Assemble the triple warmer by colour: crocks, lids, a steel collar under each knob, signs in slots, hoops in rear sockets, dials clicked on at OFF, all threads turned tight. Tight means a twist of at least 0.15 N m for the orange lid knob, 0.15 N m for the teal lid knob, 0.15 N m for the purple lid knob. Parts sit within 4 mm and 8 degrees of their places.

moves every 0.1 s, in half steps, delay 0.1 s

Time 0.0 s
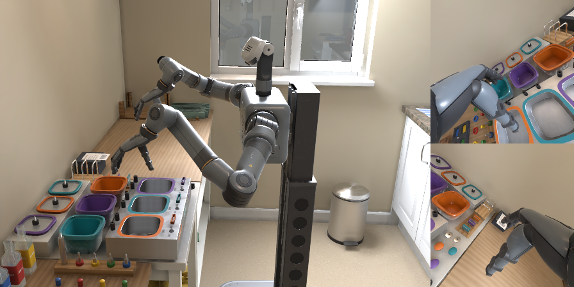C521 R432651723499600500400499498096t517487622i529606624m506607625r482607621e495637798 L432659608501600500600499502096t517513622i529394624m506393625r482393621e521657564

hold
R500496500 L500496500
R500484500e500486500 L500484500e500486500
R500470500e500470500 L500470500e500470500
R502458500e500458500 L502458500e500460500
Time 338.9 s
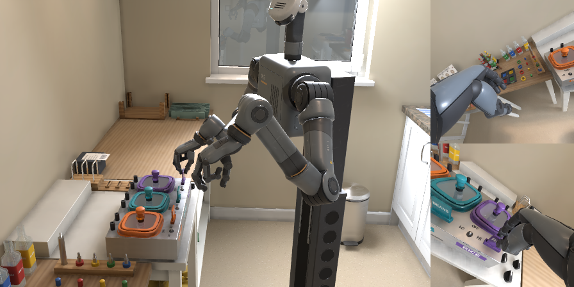C521 R470688666491599494400491503000t516538623i524554625m506554624r486543556e540646749 L501629517501600501596499527036t517480624i526427624m506427624r487460567e578647546

Rt501506498i500496499m500497499
Rt500499500i500501500m500501500
Rt500499500i500501500
Rt500499500i500502500m500502500
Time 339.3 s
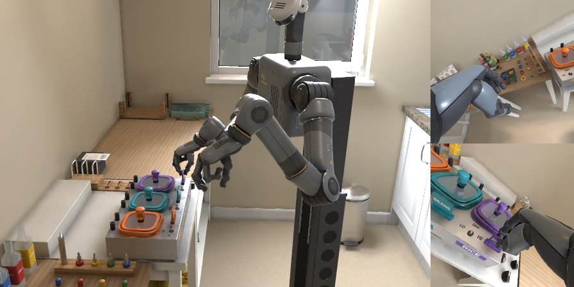C521 R470689666491600498400491504002t516537624i524555625m506555624r486543556e539647748 L502629517501600501596499527036t517480624i526427624m506427624r487460567e578647546

Rt500498500i500502500m500502500
Rt500495500i501507500m500506500r500499502
Rt501491500i501510500m500509500r500499505
Rt501494500i501508499m500507500r500499505
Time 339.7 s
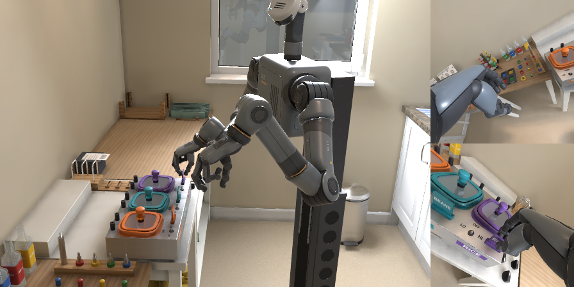C521 R470689666491600498400491504009t516533624i525559625m506559624r486543557e539647748 L501629517501600501596499527036t517480624i526427624m506427624r487460567e578647546

Rr500499505
Ri500501500r500499505
Rr500499504
Rr500499503
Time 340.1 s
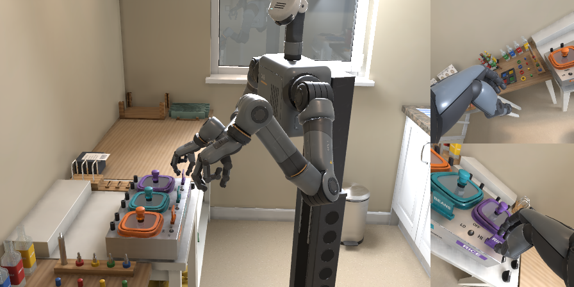C521 R470689666491600498400491504020t517529624i525566625m506565624r487541564e539647748 L501629517501600501596499527036t517480624i526427624m506427624r487460567e578647546

Rr500499502
hold
hold
hold
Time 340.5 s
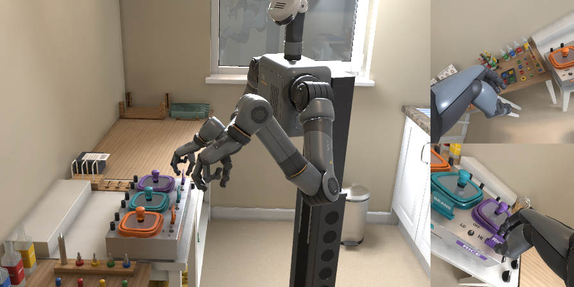C521 R470689666491600498400491504020t517528624i525565625m506565624r487540566e539647748 L501629517501600501596499527036t517480624i526427624m506427624r487460567e578647546

R500480500e489494504
R500456500
R493440503
R485436506
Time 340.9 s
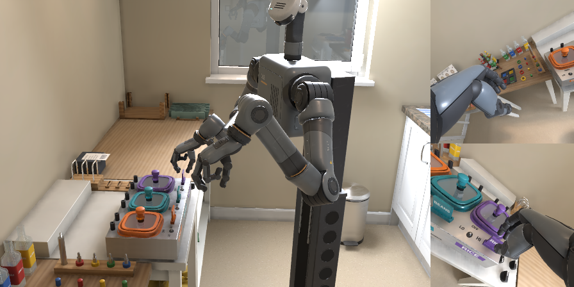C521 R469681666491600497400491504020t517528624i525565625m506565624r487540567e537646749 L501629517501600501596499527036t517480624i526427624m506427624r487460567e578647545

R457446514
R428464521
R411478527e455482501
R409484529
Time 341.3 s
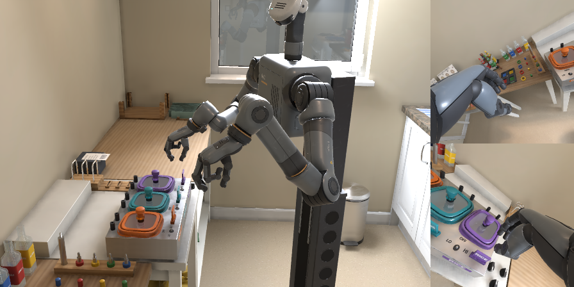C521 R459673669491600498400491503020t517528624i525565625m506565624r487540567e529643749 L502629517501600501596499527036t517480624i526427624m506427624r487460567e578647545

R417488526
R432490522
R453492515
R473496508
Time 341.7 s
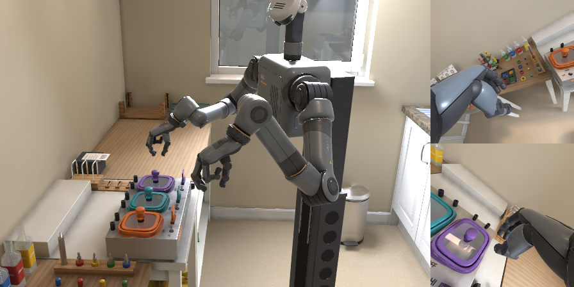C521 R442670675491600498400492503020t517528624i525565625m506565624r487540567e523641748 L501629517501600501596499527036t517480624i526427624m506427624r487460567e578647545

hold
R498498502
hold
hold
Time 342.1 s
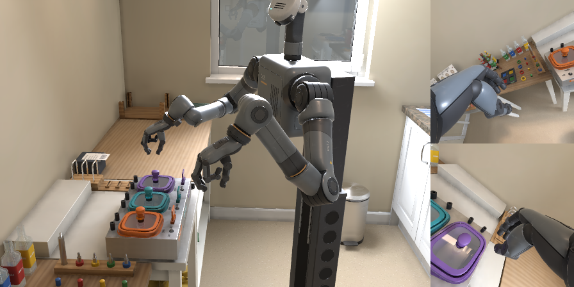C521 R440670675491600498400491503020t517528624i525565625m506565624r487540567e522641748 L501629517501600501596499527036t517480624i526427624m506427624r487460567e578647545

B501500501
B510500506
B525500515
B539501525
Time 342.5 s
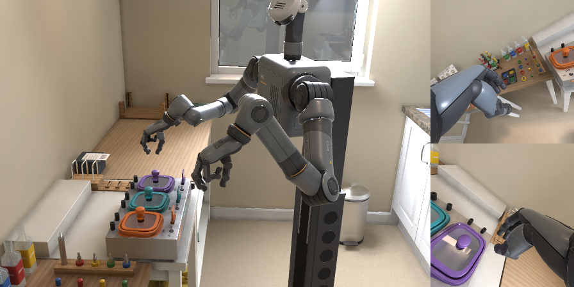C521 R434669671490599497400490501020t517528624i525565625m506565624r487540567e516641746 L500628514500600500596500529036t517480624i526427624m506427624r487460567e575647544

R485508494 L485508494 B546501531
R487508492502500498500 L487508492 B545501528
B534501520
R510494503 B517500510
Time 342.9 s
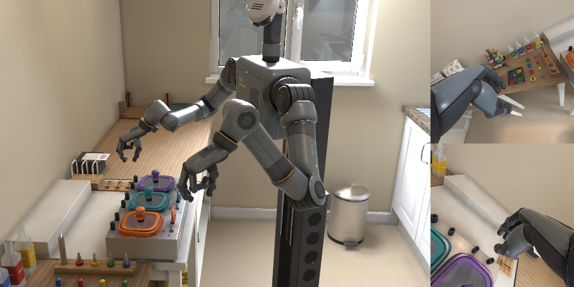C521 R413671652492600498401492493020t517528624i525565625m506565624r487540567e491641734 L490630500502600501593498537036t517480624i526427624m506427624r487460567e567647539

L519490509
hold
hold
hold
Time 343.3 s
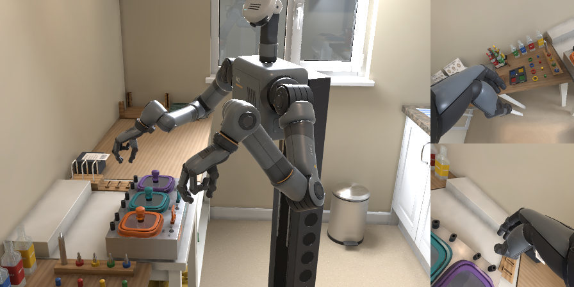C521 R417669655491600497401490493020t517528624i525565625m506565624r487540567e490641734 L495628503500600500593500536036t517480624i526427624m506427624r487460567e566647538

hold
hold
hold
hold
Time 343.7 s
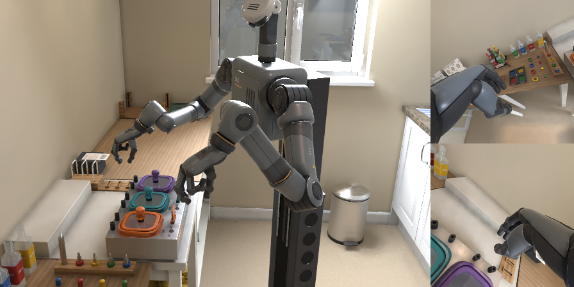C521 R415670654492600498401491494020t517528624i525565625m506565624r487540567e490641734 L491630502501600501593499536036t517480624i526427624m506427624r487460567e566647538

hold
R491482509500500502500t500501500i500499500m500499500
R471470516499500504500
R447470532499500506500
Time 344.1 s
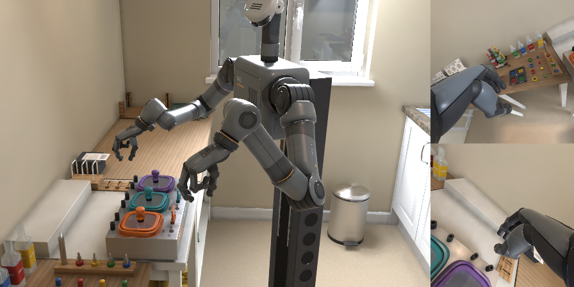C521 R413666656490599497401490493019t517529624i525565625m506564624r487540567e490639735 L493629502500600501593499536036t517480624i526427624m506427624r487460567e566647538

R428476550500502510500
R420484561500502512500
R418494562500502514500
R414504562498502514500e494484511
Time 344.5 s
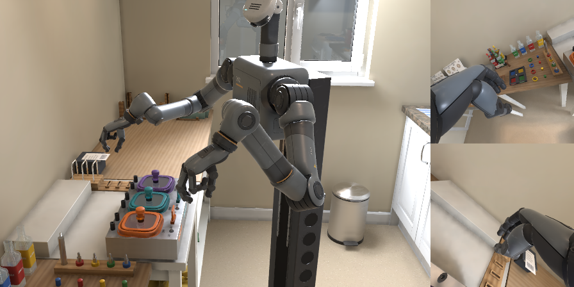C521 R396663667482598498402482495018t517529624i525565625m506564624r487540567e488636738 L493629502500600501593499536036t517480624i526427624m506427624r487460567e566647538

R412510562498502514500
R414514560500502514500
R414518560500502514500
R416522558500502514500
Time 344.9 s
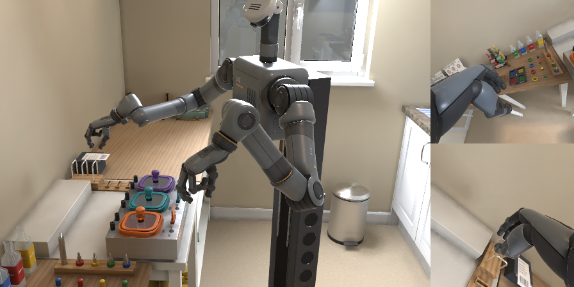C521 R377666680473596497404472496018t517529624i525564625m506564624r487540567e486634738 L492629502501600501593499536036t517480624i526427624m506427624r487460567e566647538

R416526558500502514500
R419532556500502512500
R421540555500500512500
R432548548498500512500
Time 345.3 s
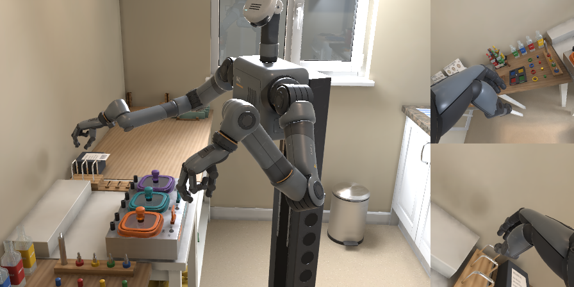C521 R356674695463593497407463497018t517529624i525564625m506564624r487540567e481635732 L492629502500600501593499536036t517480624i526427624m506427624r487460567e566647538

R448550537499502510500
R470540522
R487528506
R496514499
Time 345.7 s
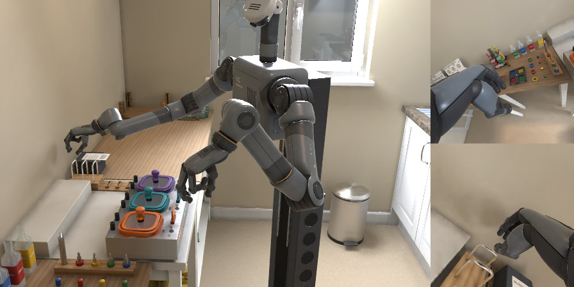C521 R350681699461592497408460498018t517529624i525564625m506564624r487540567e478637726 L492629502501600501593499536036t517480624i526427624m506427624r487460567e566647538

hold
hold
hold
R502502500
hold
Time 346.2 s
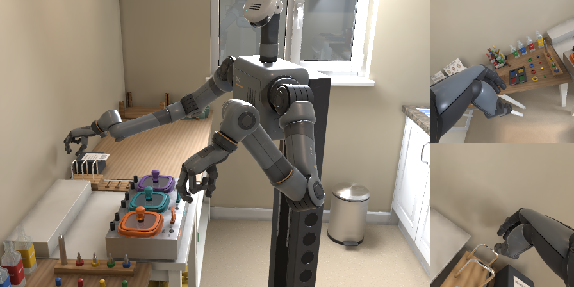C521 R350681699460592497408460498018t517529624i525564625m506564624r487540567e478638726 L492629502501600501593499536036t517480624i526427624m506427624r487460567e566647538

hold
hold
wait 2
R498498502
hold
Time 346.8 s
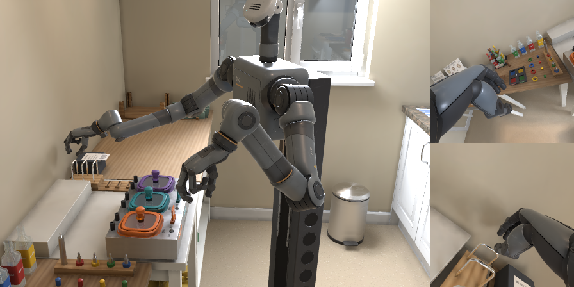C521 R350681699460592497408460498018t517529624i525564625m506564624r487540567e478638726 L492629502501600501593499536036t517480624i526427624m506427624r487460567e566647538

hold
hold
R498516500500502502500
R498532500
R498540498502502500500
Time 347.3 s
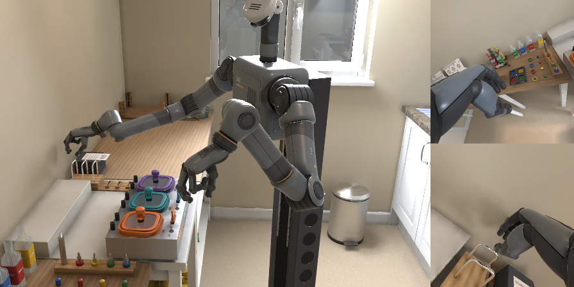C521 R350684699460592497408460499018t517529624i525564625m506564624r487540567e478640723 L492629502501600501593499536036t517480624i526427624m506427624r487460567e566647538

R496538499
R498530500
R500518500
R502508500
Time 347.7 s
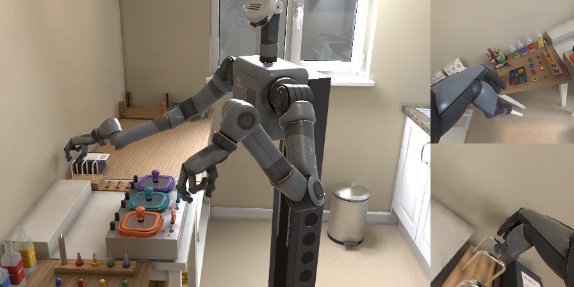C521 R349691699460592498408460499018t517529624i525564625m506564624r487540567e477642719 L492629502501600501593499536036t517480624i526427624m506427624r487460567e566647538

hold
hold
Rt500503500i500496500m500498500
Rt500505500i499494500m500495500
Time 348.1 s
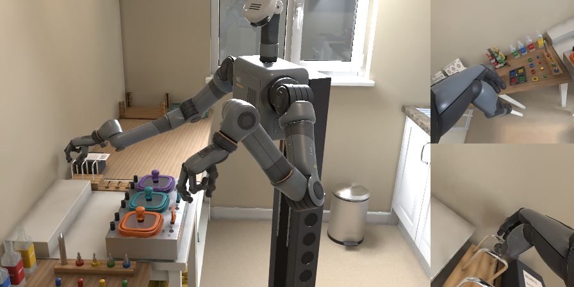C521 R349692699460591498409460499016t517531624i525563625m506563624r487540567e477642719 L492629502501600501593499536036t517480624i526427624m506427624r487460567e566647538

Ri499494500
Rt500505500i499493499m500495500
Rt500504500i499493499m500495500
Rt500504500i499494500m500495500
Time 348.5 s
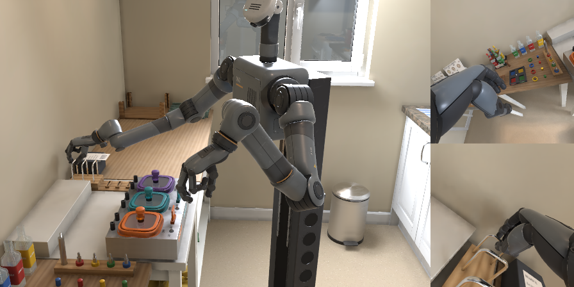C521 R349691699460591498409460499004t517535624i524556625m506557625r487540567e477642719 L492629502501600501593499536036t517480624i526427624m506427624r487460567e566647538

Rt500499500i500500499m500495500
Rt500502499i500498499m500499500
Rt500506498i500497498m500499499r500500499
Rt501511497i500495499m500498498r500500497
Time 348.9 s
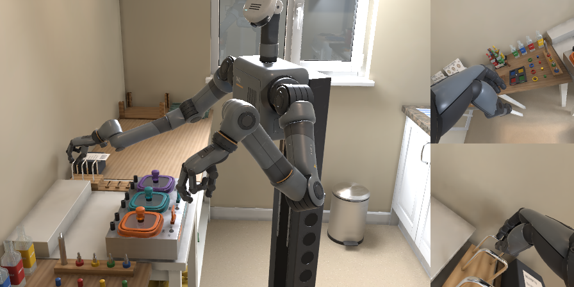C521 R349691699460591498409460499003t517535624i524555625m506555625r487540566e477642719 L492629502501600501593499536036t517480624i526427624m506427624r487460567e566647538

hold
Rt501508498r500500497
Rr500500497
Ri500494498r500500497
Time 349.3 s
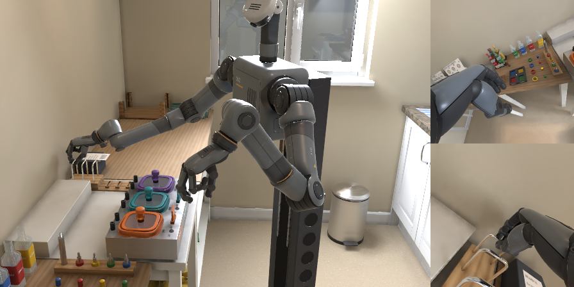C521 R349692699460591498409460499002t517537624i524555625m506555624r487540562e477642719 L492629502501600501593499536036t517480624i526427624m506427624r487460567e566647538

Rr500500497
R500498500
R500492500r500501497
R500484500
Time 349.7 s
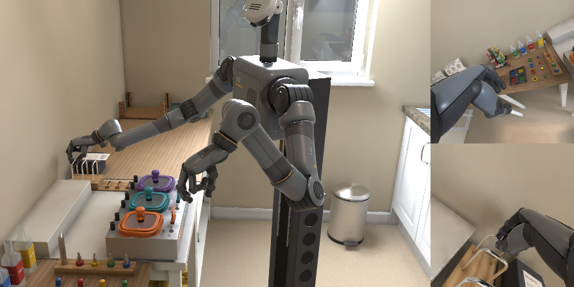C521 R349691699460591498409460499002t517536624i524555625m506555624r487540559e477642719 L492629502501600501593499536036t517480624i526427624m506427624r487460567e566647538

R500474500e499488518
R500464500r500501498e501484522
R502454500e500482526
R502446500e500478528
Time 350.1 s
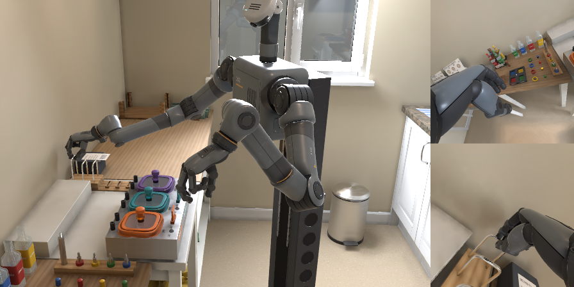C521 R349684699460591498409460499002t517536624i524555625m506555624r487542557e477639723 L492629502501600501593499536036t517480624i526427624m506427624r487460567e566647538

R502442500e500476528
R502440498e498476526
R505438491e500478524
R511438479e501482520
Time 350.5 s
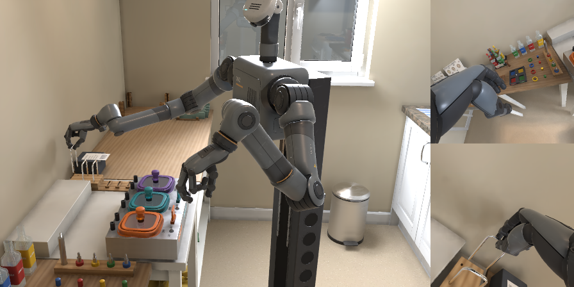C521 R350669697460591498409459499002t517536624i524554625m506555624r487542556e477634729 L492629502501600501593499536036t517480624i526427624m506427624r487460567e566647538

R521440465e504486517
R530442452e504492513
R538448435e505500507
R546454422e502506498
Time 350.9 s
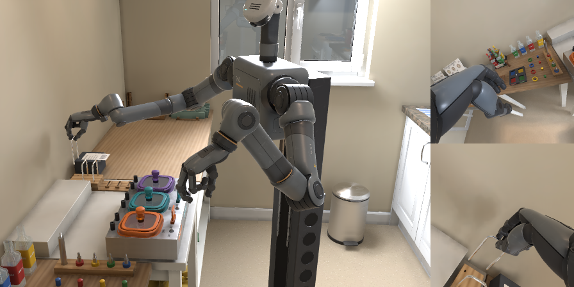C521 R357659688459591498409459499002t517536624i524554625m506555624r487542556e478633732 L492629502501600501593499536036t517480624i526427624m506427624r487460567e566647538

R551462415e501510490
R554470409e499514482
R555476405e494518475
R555480403e491520468
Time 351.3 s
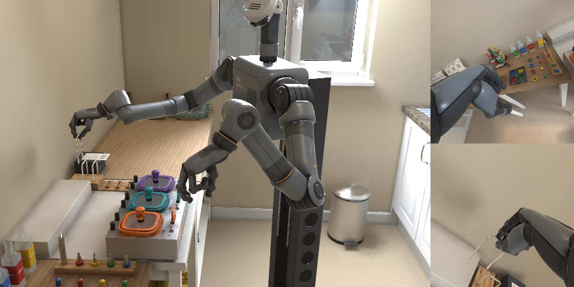C521 R368652668459591498409459499001t517537623i524554625m506555624r487542556e478636728 L492629502501600501593499536036t517480624i526427624m506427624r487460567e566647538

R555484405e490520462
R557486405e488518458
R557488403e487518454
R557490403e486518447
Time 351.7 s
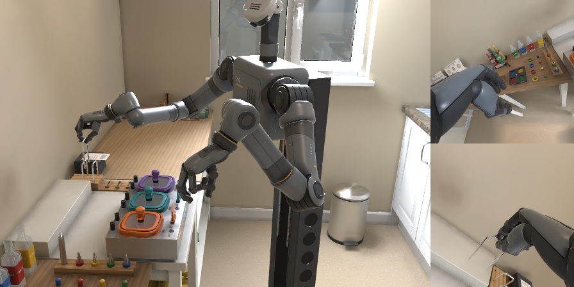C521 R381648648459591498409459499001t517537623i524554625m506555624r487542556e475640719 L492629502501600501593499536036t517480624i526427624m506427624r487460567e566647538

R557492403e486518443
R557496403e487516439
R557500403e487514435
R557502403
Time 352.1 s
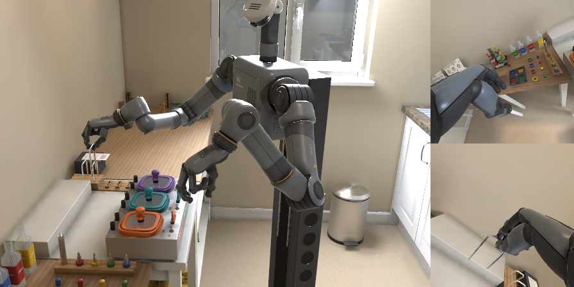C521 R395648624460591498409460499000t517537623i524554625m506555624r487542556e472643706 L492629502501600501593499536036t517480624i526427624m506427624r487460567e566647538

R557504405500498498500
R557506403
R557510405e497504427
R557516405e501500427
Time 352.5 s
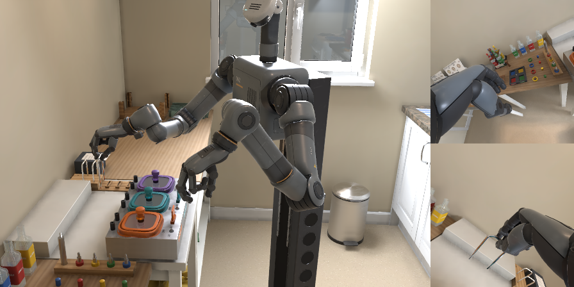C521 R406649606460592498408460499000t517537623i524554625m506555624r487542556e471645690 L492629502501600501593499536036t517480624i526427624m506427624r487460567e566647538

R551526415e508502432
R546536424e513504439
R538540437e513504451
R530540452
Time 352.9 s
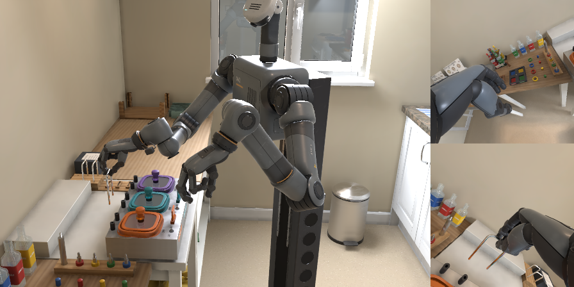C521 R416656589461592498408460499000t517537623i524554625m506555624r487542556e474646677 L492629502501600501593499536036t517480624i526427624m506427624r487460567e566647538

R519536470
R511532481
R505522493t502508497r500501500
R502512498
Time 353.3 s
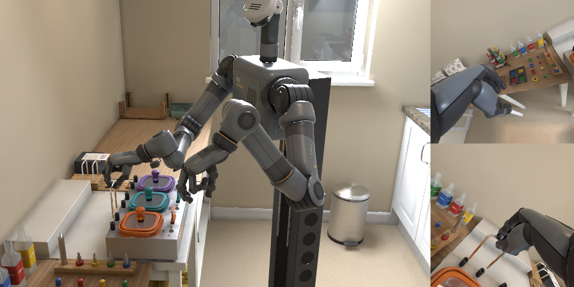C521 R418663584461592498408461499000t517537623i524554625m506555624r487542556e476647673 L492629502501600501593499536036t517480624i526427624m506427624r487460567e566647538

hold
hold
hold
Rt501505499m500498499
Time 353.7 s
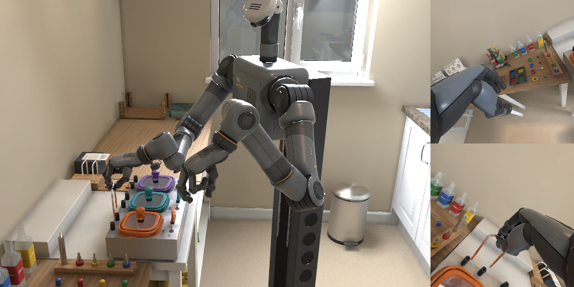C521 R419664584461592498408461499000t518541622i524552624m506553623r486543556e476647673 L492629502501600501593499536036t517480624i526427624m506427624r487460567e566647538

hold
hold
Rt500504499
hold
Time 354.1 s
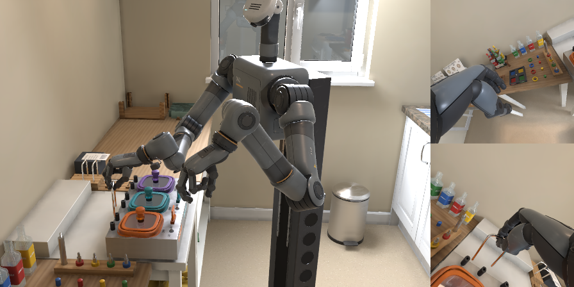C521 R418664584461592498408461499000t518541622i524552624m506553623r486543556e476647673 L492629502501600501593499536036t517480624i526427624m506427624r487460567e566647538

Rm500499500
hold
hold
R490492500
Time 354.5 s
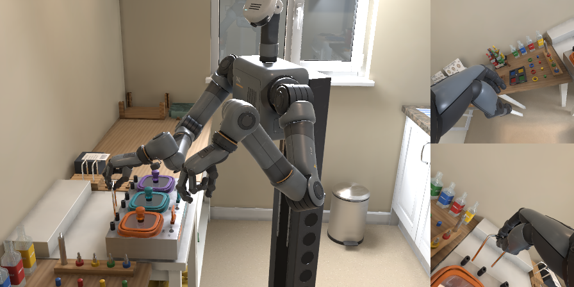C521 R419664584461592498408461499000t517541622i524552624m506552623r486543556e476647673 L492629502501600501593499536036t517480624i526427624m506427624r487460567e566647538

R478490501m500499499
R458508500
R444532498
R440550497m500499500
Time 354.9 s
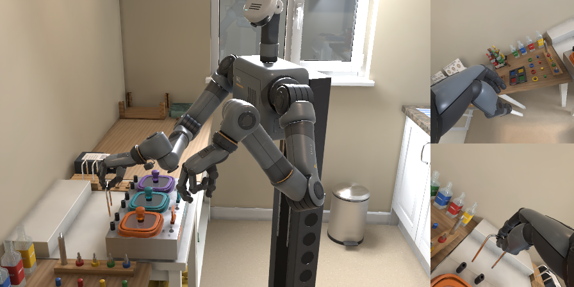C521 R410666584461592498408461499000t517541622i524552624m506552623r486543556e474645672 L492629502500600501593499536036t517480624i526427624m506427624r487460567e566647538

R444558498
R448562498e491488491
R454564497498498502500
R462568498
